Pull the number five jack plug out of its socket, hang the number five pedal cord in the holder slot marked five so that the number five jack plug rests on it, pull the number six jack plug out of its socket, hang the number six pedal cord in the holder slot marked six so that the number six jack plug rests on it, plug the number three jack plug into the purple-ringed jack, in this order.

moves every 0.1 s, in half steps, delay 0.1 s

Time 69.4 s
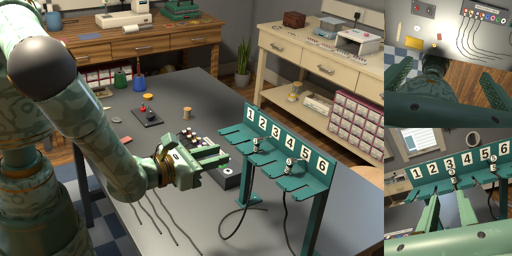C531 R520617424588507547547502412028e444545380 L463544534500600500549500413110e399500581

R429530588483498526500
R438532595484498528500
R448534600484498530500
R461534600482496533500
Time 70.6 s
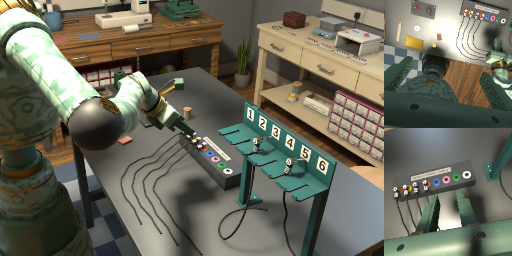C531 R504638483559574532548499412028e459581398 L463544534500600500549500413110e399500581

R515536597482498533500
R514534595482500533500
R514538595482500531500
R514544589484500528500
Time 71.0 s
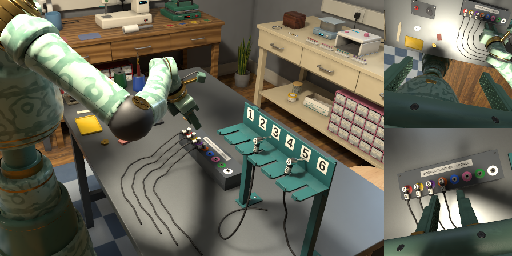C531 R509645501542588523549499413028e469590424 L463544534500600500549500413110e399500581

R509548569487498524500
R503552540492498515500
R498542514
R494522501
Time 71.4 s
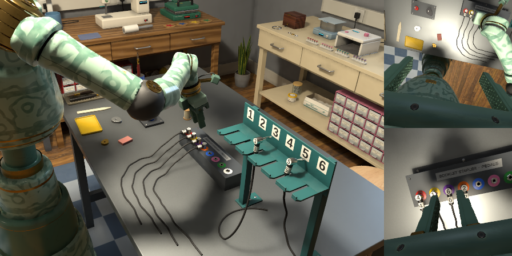C531 R513655519523597512550499414028e472592446 L463544534500600500549500413110e399500581

R494506497
hold
hold
hold
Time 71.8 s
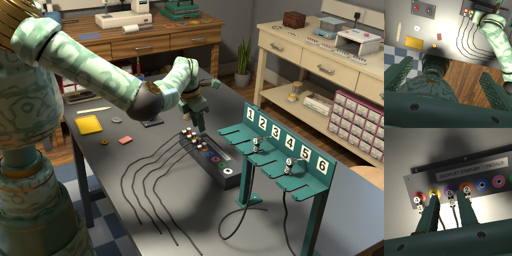C531 R513658519523597512550499414028e471594447 L463544534500600500549500413110e399500581

R496520501498502500500
R496538501
R496548499
R496548499
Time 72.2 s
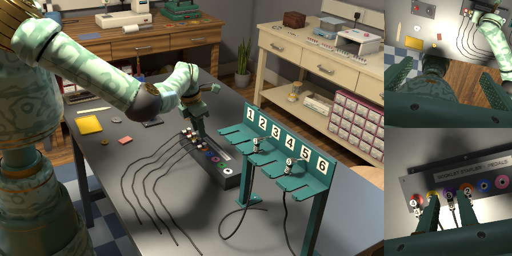C531 R513663519523597511549498413028e470595448 L463544534500600500549500413110e399501581

R494542499
R494530501
R494516501
hold
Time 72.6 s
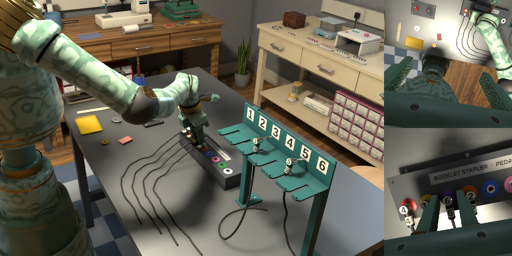C531 R513671519523597511550498413028e468598451 L463544534500600500549500413110e399501581

hold
R494500501500500500472
hold
hold
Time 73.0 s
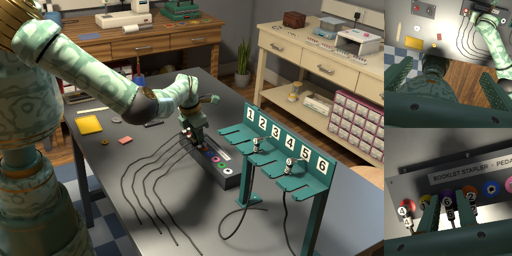C531 R513672519523597512550499413014e468598451 L463544534500600500549500413110e399501581

R496498499498500500500
hold
hold
hold
R496486499
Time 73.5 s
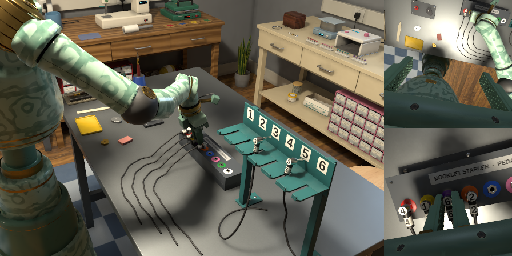C531 R513672519523597511550498413013e468598451 L463544534500600500549500413110e399501581

R496470501
R496448501
R496428499500500498500
R494412489503500494500
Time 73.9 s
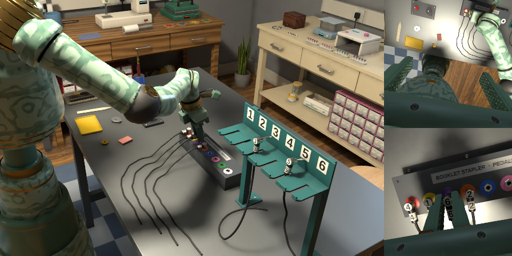C531 R513665519522597511550498413013e469597450 L463544534500600500549500413110e399501581

R488410473505500489500
R483424448508500483500
R476444422513500474500
R470458407516500470500
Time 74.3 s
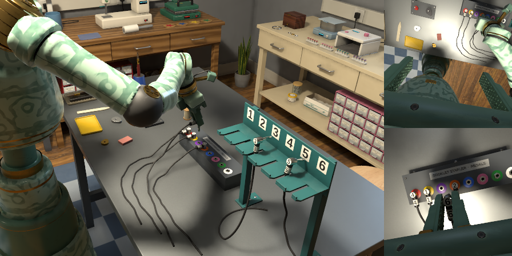C531 R511648510533593516549498413013e472591437 L463544534500600500549500413110e399501581

R467462405518498467500
R470462407516498468500
R470462407516500468500
R470464407518500467500
